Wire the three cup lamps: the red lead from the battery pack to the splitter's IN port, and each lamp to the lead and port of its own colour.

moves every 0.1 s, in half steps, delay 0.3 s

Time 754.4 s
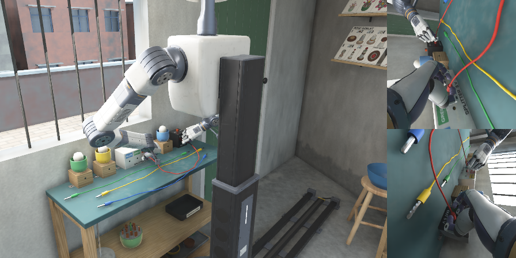C519 R493663666449573545434500425013t518528606i517568607m507543574r490540565l479539559e572556653 L445664611449573546433500426012t517472606i517433608m507457572r490460565l479461559e417588508

R505488496500502500500 L504486493
R513468489 L510462483500496500500
R521456480500510500500 L505450464500488500500
R523460472499522502500 L493462440498476499500
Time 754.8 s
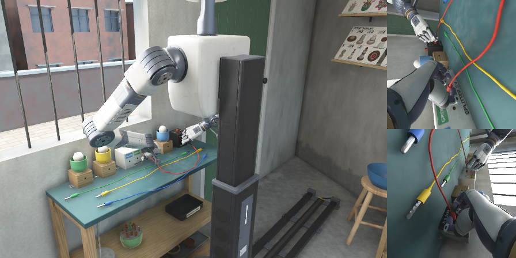C519 R493663666449573545434500425014t518527607i517567608m507543575r490540566l479539560e572556653 L445664611449573546433500426013t517473606i517433608m507456574r490460566l479461560e417588508

R523474467497530501500 L481478425499466497500e499508433
R521482471498532499500 L477486423501464498500e506512432
R518488476498530499500 L476490429501464498500
R518492476497528501500e543514469 L476492433499466497500
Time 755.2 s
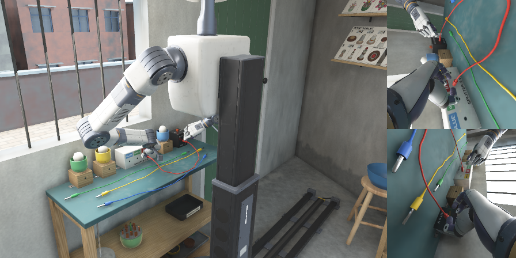C519 R497656662453573550426499432014t518527607i517567608m507543575r490540566l479539560e581552651 L444656602445574540441500419013t517473606i517433608m507456574r490460566l479461560e415587502

R517494478497528501500e528508479 L476492433498466499500
R519496474498530499500 L474494428500464500500
R520500472498532499500 L475498419500462500500
R524504470498534499500 L470500411501462498500
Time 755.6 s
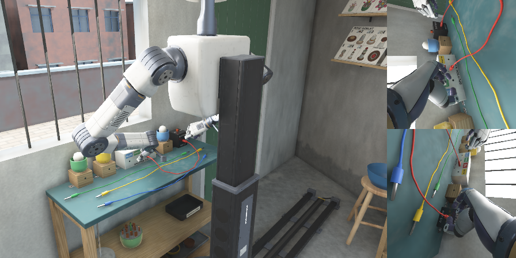C519 R501654657464574557414498449014t518527607i517567608m507543575r490540566l479539560e592555645 L439654588439575526462501407013t517473606i517433608m507456574r490460566l479461560e416589489

R524506470498534499500 L469504409499462497500e511494440
R523508467498536499500 L469508404499460497500e510490441
R523510467497536498500 L470512403498460499500e511490444
R523512467497534498500 L468516399498460499500e515488442
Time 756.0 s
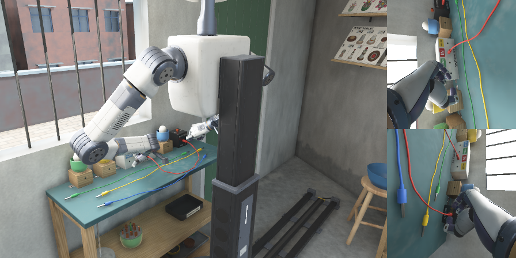C519 R506654651478575562405498469014t518527607i517567608m507543575r490540566l479539560e594556643 L434653571436576510487502401013t517473606i517433608m507456574r490460566l479461560e419590477

R523512467498534499500 L467514401498460499500e513484445
R524514466498534499500 L467514401501460498500e510480446
R524516466498534499500 L467514401501460498500e508478449
R525514468498534499500 L467516401499462497500e506478453
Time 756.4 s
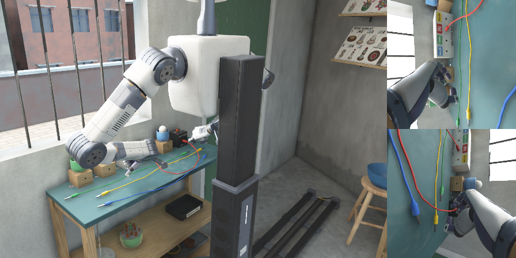C519 R511656645494577564400498492014t518527607i517567608m507543575r490540566l479539560e594560641 L428655550437577492514501401013t517473606i517433608m507456574r490460566l479461560e421588465

R523514467497534501500 L467514401498462499500e505476455
R523514467498534499500 L467514401498460499500e505474459
R522514469498534499500 L467514401498460499500e503472463
R517510478498524499500 L476510429499472497500
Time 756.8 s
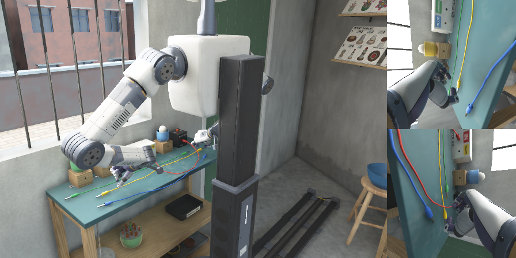C519 R517659638509578562401499516014t518527607i517567608m507543575r490540566l479539560e593567638 L421658530443578476540501408013t517473606i517433608m507456574r490460566l479461560e423583454

R508506491 L490504469
hold
L501500503
hold
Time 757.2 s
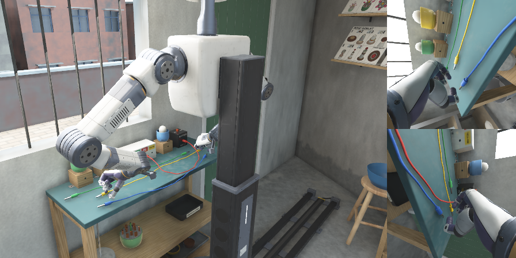C519 R521661633520579558406499534014t518527607i517567608m507543575r490540566l479539560e592573634 L416661513450579464559500419013t517473606i517433608m507456574r490460566l479461560e423578447

hold
hold
hold
R500500500
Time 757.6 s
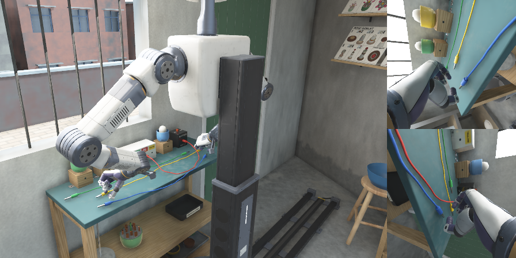C519 R521661633521579558406499534014t518527607i517567608m507543575r490540566l479539560e591574634 L416661513450579463559500419013t517473606i517433608m507456574r490460566l479461560e423577447

R500500500500502500500 L499500502
hold
hold
hold
R499522497500504500500 L500524500500496500500
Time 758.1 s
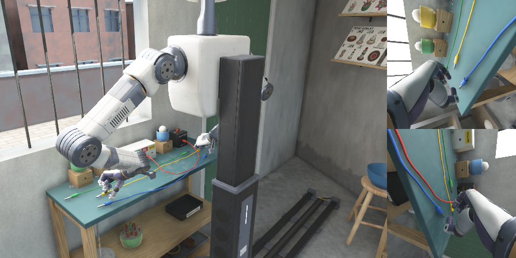C519 R521661633521579558406499535014t518527607i517567608m507543575r490540566l479539560e591574634 L416661513450579463559500419013t517473606i517433608m507456574r490460566l479461560e423578447

R498542496498508499500 L500544500
R498548496498508499500 L500552500500496500500
R498538499 L499540502
R501528498 L500530500
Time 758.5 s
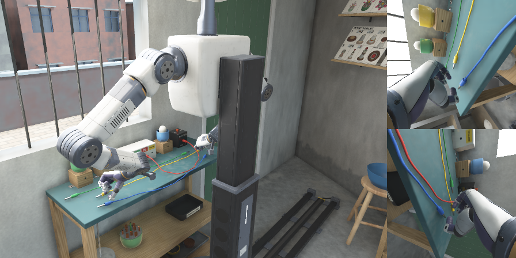C519 R521664633522579558407499536014t518527607i517567608m507543575r490540566l479539560e591575633 L416663513451579463560500420013t517473606i517433608m507456574r490460566l479461560e424578447

R501518498 L502520501
R500510500
hold
R500500500
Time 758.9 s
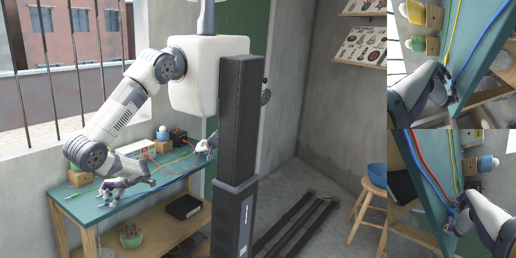C519 R521671632524579557408500539014t518527607i517567608m507543575r490540566l479539560e588580630 L416671513451579462561500421013t517473606i517433608m507456574r490460566l479461560e426583450

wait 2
Rt500505500i501495500 Lt500495500i500505500
Li501505500
Li501505500
Rt500502500i500495500 Li501505500
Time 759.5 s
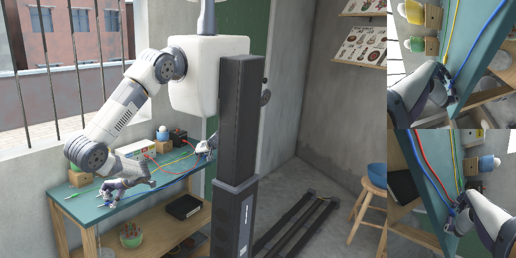C519 R521672632524579556408500539014t518527606i517567608m507543575r490540566l479539560e588581630 L416672513451579462561500421013t517473606i517433608m507456574r490460566l479461560e427583450

Rt500501500i500495500 Lt500499500i500505500
Rt500497500 Lt500502500i500505500
Rt500496500i501495500 Lt500504500i500505500
Ri501495500 Lt501498498i501503498
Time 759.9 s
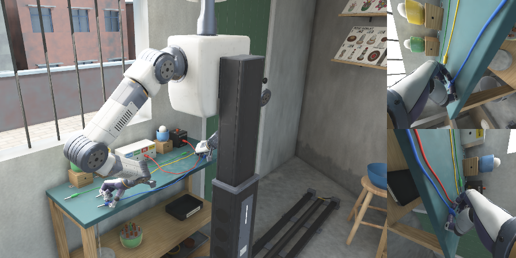C519 R521672632524579556408500539006t518532607i518561608m507543575r490540566l479539560e588581630 L416672513451579462561500421005t517468606i518440608m507456574r490460566l479461560e427583450

Ri501495500 Lt501490496i502508495m500500497r500499498l500500498
Ri501495500 Lt502482492i503513491r500500497
Ri501495499 Lt501488495i502511494m500500497l501500497
Rt500501499i500499499 Lt501487494i502512493m500500497r500500497
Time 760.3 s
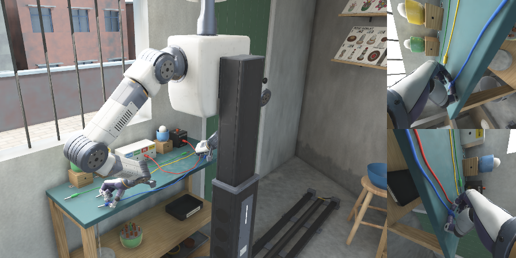C519 R521671632524579557408500539007t518528607i519557608m507543575r490540566l479539560e588581630 L416672513451579462561500421004t518470606i519444607m507456574r490460566l479461560e427583450

Rt501508497i501494496m500500498r500500498l500500499 Lt501489495i502511493m500500497r500500497l501499497
Rt501515494i502488492m500500497r500500497l500500497 Lt501488494i502513492m500500497
Rl501500497 Lt501487492i502514490m500500497r500500497l500500498
Rt501514493i503485491m500500497r500500497 Lt501487493i502513491m500500497l500500498
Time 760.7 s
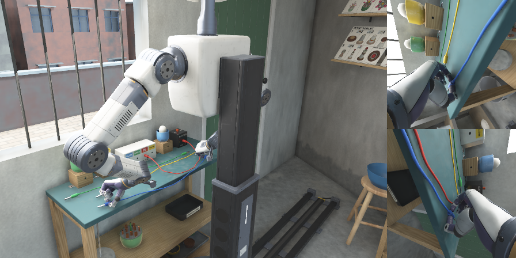C519 R521671632524579556408500539006t518528606i519554608m507543575r490540566l479539560e588581630 L416671513451579462561500421002t518467606i520443608m507456570r490460562l479461557e427583450

Rt501516491i503483489m500500497r500500497l501501497 Lt501486492i503514490m500500497r500499497l500500498
Rt502518490i504481487m500500497 Lt501488494i502513492m500500497l500499498
Rt502518489m500500497r500500497 L500504500500500500500t501487493i501514491m500500497r500499498l500499498
Ri504480486m500500497r500500497l500500498 Lt501485491i502516489m500499498
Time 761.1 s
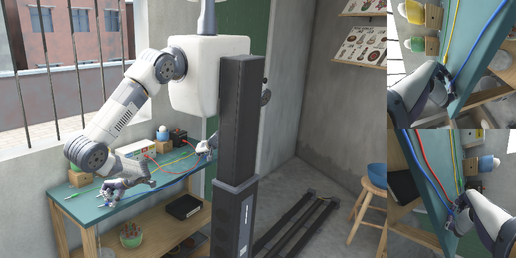C519 R521671632524579556408500539003t518532607i518555609m507543571r490540563l479539557e588580630 L416671513451579462561500421002t518467606i520443608m507456566r490460559l479460554e427583450

Rm500500497l500500498 L500502500r499499499
R498502503m500500497r500501497l500500498 L500500500l500499499
R498494503 L500492500i503515490r500499499
R497482501m500501498l500501499 L499480502t501489493i502512492m500500499r500499499
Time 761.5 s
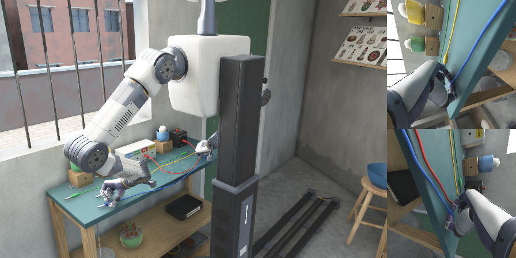C519 R521671632524579556408500539003t518532608i519556610m507543567r490540559l479540554e588580630 L416672513451579463561500421003t518467606i519443608m507455563r490459557l478459552e427583450

R497462498t501516490i504481487m500501498r499501499l500501499 L502462504t500494496i501508495r500499499l500500499
R497452494t500512493i502485491m500501498r499501499l500501499 L506452506
R499464495t500509495i502488493m500501498l500501499 L507464504
R499484497r500501499 L503484502t501495497
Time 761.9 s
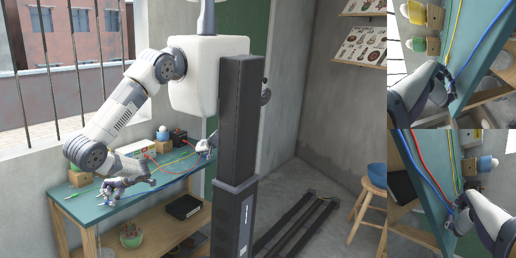C519 R521669632524579556408500539003t518532608i519556610m507544564r491541557l479541552e589580630 L416669513451579462561500421002t518466606i521443608m507455563r490458556l478458551e426583450

Rr500502499 L500498500
hold
hold
R486492501500486500500e495490513 L505492524500516500500
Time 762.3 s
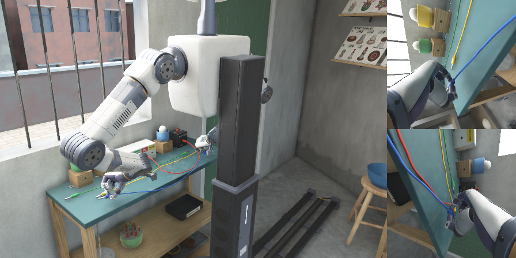C519 R521663631524579556408500539003t518532608i521555610m507545562r490542556l478542551e590577631 L417663514451579462561500421003t518466606i518442608m507455562r490457556l478458550e425581448

R473484503500474500500 L510484547501532498500
R464478507500466500500 L513478563499540497500e478490515
R464480507498464499500 L513480563499540497500
R465482505498464499500 L514482563499540497500
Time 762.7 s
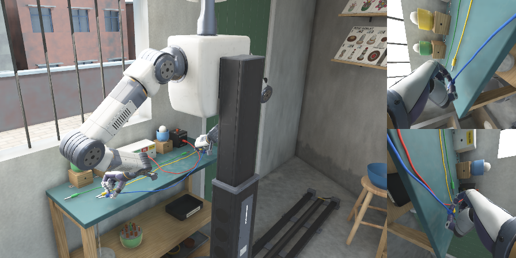C519 R519662631521579558406500534003t518533607i521555610m507545562r490543555l478542551e590577632 L418662516449579465556500417003t518467606i518442608m507455562r490457556l478458550e425580448

R466486503497466501500t501509495i500487492m500500501 L515484562500542496500t500494496i502509495m500500501
R464488503499466502500t502508495i500488492 L517486563500542496500t500495497i502508496
R464492503499466502500 L518490565500540496500t500493496i502510494
R464496503500464500500 L520494569502540497500t499494497i501509495
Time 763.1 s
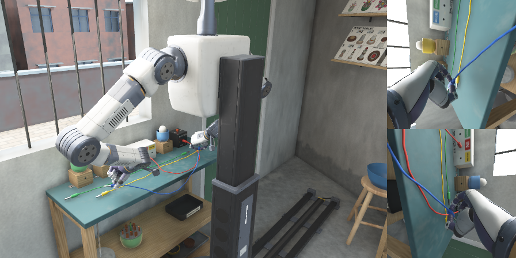C519 R511658633507579561401501510003t518533607i521555610m507545562r490543555l478542551e590571636 L420658530443579480531498405003t518467606i518442608m507455562r490457556l478458550e421579451

R464500503498464499500t501509495i501487492 L524500571500540496500i501509495e480504535
R463502500498464499500t501508495 L527504570499540497500t500492496i502510494e480504539
R463502500497466501500t501510494i502486491 L526506572499540497500t501490495i503512493e480506544
R462504502497466501500t501512493i501485490 L527508573500542496500t501489493i503513491e483506546
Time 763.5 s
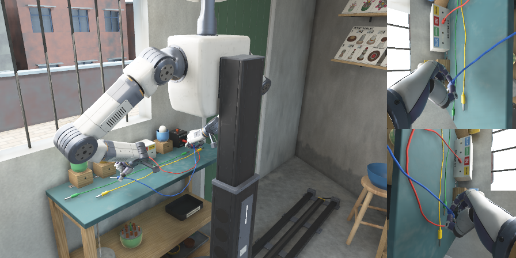C519 R503657633492579560401501487003t519532608i520555610m507545563r490543555l478542551e589568639 L424657543441581496504498400003t518467606i518442608m507455563r490457556l478458550e418578455

R463506500497466501500t502514492i502483489 L526508575500542496500t501487492i502514490e481506549
R461508501498464499500t500512493i503485491 L526506575500540496500t502486492i498514490e478502554
R461510501498464499500t500514491i503484489 L526508575500540496500i502516489e476500562
R458508506499466502500t500516490i504482488 L520508574500540496500e474494566
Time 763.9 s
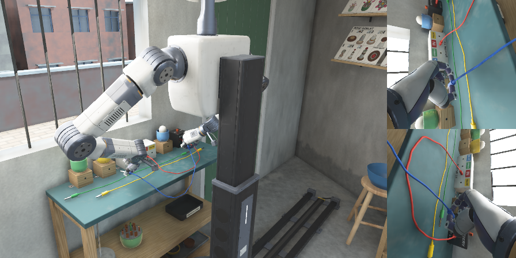C519 R496658633479580556407501464003t519532608i518555610m507545563r490543555l478542551e587566642 L429658558444582512476498403002t517466606i522443608m507455563r490457556l478458550e414580463

R456510509499466502500t501518489i504481486 L515510575500540496500e473490572
R454512515498470499500t500516490i503482487 L504514569500536496500e474484570
R455514518498474499500t500512493i503486491m500500499 L493516561499530497500e477482568
R460514521498478499500t499510494i503488493 L485516551499524497500e480480563
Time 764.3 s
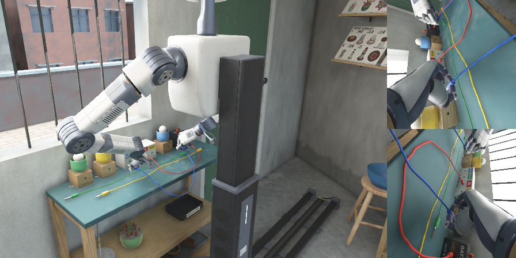C519 R487660633466580549418500443003t520532608i519555610m507545563r490543555l478542551e582566644 L434660574451583526450498413002t518466606i518442608m507455563r490457556l478458550e410580475

R466512520500482500500t499509494 L483514546501520498500e483480557
R478506515500490500500 L489508528501514498500t501490494i503513492m500500499e488486537
L496504511t500492495i502511494
Lt500495497i502508496
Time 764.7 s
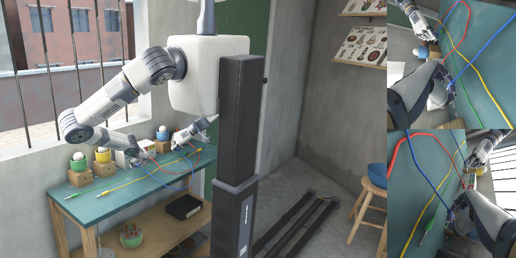C519 R478662636458581542429500429003t520532608i518555610m507545562r490543555l478542551e574567647 L433663586459584535434499425002t518466606i519442608m507455563r490457556l478458550e405577489

R500498500500500500500
hold
hold
hold
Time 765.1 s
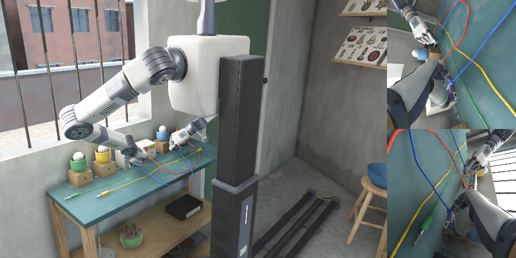C519 R476663638457581540431500427003t520532608i518555610m507545562r490543555l478542551e572567648 L432664589461584537431500428003t518466606i519442608m507455562r490457556l478458550e404575493

hold
hold
R493504501 L495502501
R487508502 L490504506
R483508506 L485504510
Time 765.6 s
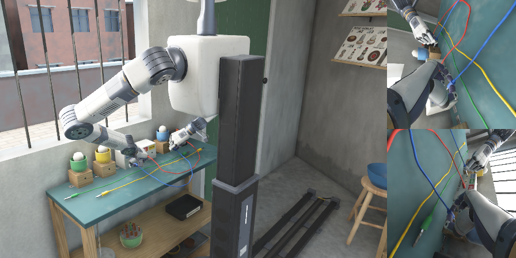C519 R476663638457581540432500427003t520532608i518555610m507545562r490543555l478542551e571567648 L432664589461584537431500428002t518466606i519442608m507455562r490457556l478458550e404575493

R483502509t498509495m500500501 L486502513
R486498513504498505500 L486500513507498508500
R490498517510496510500 L488496514513496514500
R491498516513496514500 L487496511517496519500
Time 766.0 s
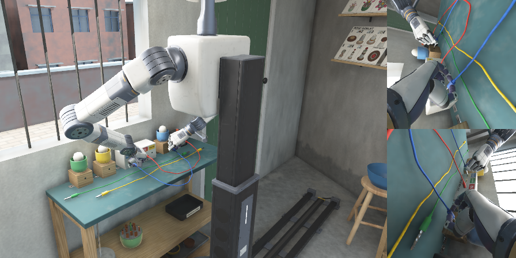C519 R474664638457581540432500427003t520532608i518555610m507545562r490543555l478542551e570568648 L431664589461584537431500428002t518466606i519442608m507455562r490457556l478458550e404575494

R490494522513498514500t498510494i503487492 L486492513517496519500m500500501
R491496520t498512493i503486491 L486496508513496514500
Rt498513492i503484490 Lt500494496i501509495
Rt499515491i504482488 L492502507t500492495i501510494
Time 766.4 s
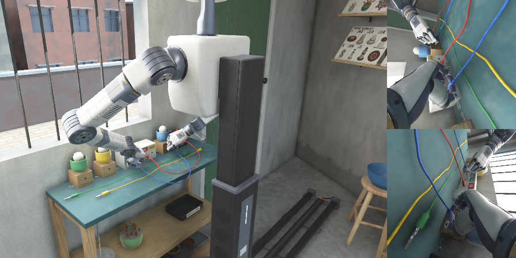C519 R472664641452576543433500426004t519532608i518555610m507545563r490543555l478542551e572573645 L428664592454578542432500426003t518467606i519442608m507455562r490457556l478458550e407580491

R496500507t500516490i504481486 L495502504500500500500t500490495i501512493
Rt500518489i504479485 Lt500489494i502513492
Lt501487492i503515490
Lt501485491i504516489
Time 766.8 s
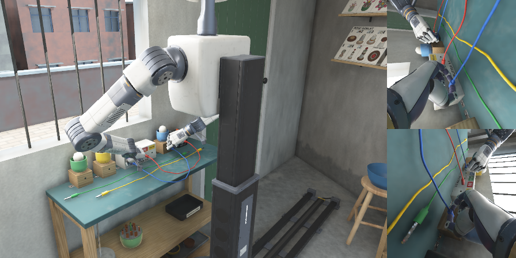C519 R471663642449573545434500425003t519532608i519556610m507545563r490543555l478542551e574575642 L426663593449573545433500425003t519467606i519442608m507455563r490457556l478458550e411584488

Rt500509495i502488493 Lt501492496i502509495
Rt500500499i500499500 L497500501t499500500i499500500
Rt500498500i500502500 Lt500503500i500498500
Rt500495502i499504500 Lt500505500i499496500
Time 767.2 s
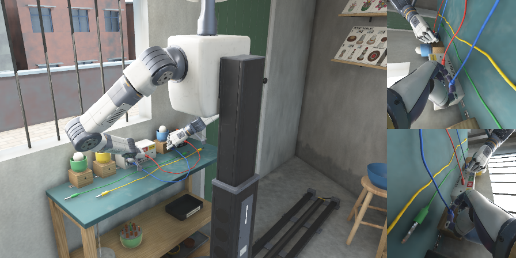C519 R471663642449573545434500425003t518532608i519556610m507545563r490543555l478542551e574575642 L426663594449573545433500425003t518467607i519442608m507455563r490457556l478458550e411584488

Rt499493499i498512498m500499503r500499502l500499501 Lt500507502i499493500m500501503r500501502l500501501
Rt499493499i498511497m500499507r500496504l501497503 Lt499502500m500501506r500503503l501502505
Rt499500498i499506498m500498507r500499505l500499504 Lr500502506l501501504
Rt500503499i500500499m500499507r500497505l500499503 Li500499500m500500506r500501504l501502504
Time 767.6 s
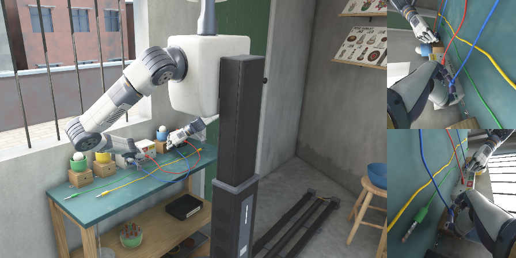C519 R471663643449573545433500425006t518530608i519558611m507545563r490543555l478542551e574575642 L426663594449573545433500425006t518469606i518440608m507455563r490457556l478458550e411584488

R505500496t500504500i500497500m500500505r500500506l500501504 L505500496m500500506r500500503l500501504
R512502491l501499505 L511502493r500500502l500501504
R520504486i500499500r500501503 L517502487r500500502l500500504
R522504482t500501500r500500502 L519502483r500500502l501500502
